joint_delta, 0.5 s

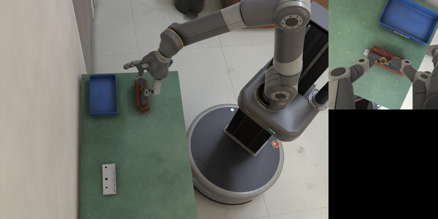R joints 59 11 2 120 17 37 23, 400 -407 964, 38 -14 -91, -35 -94 0, 35, tips 0 -31 176, 30 107 170, 0 28 178, -30 107 170. Torso joints 686. Base. Camera 962 74 2207, -39 -25 -89, -67 74 8

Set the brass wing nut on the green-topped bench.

R266531444468333428961485t500505499i500499501m500493498r500499501 B500500500
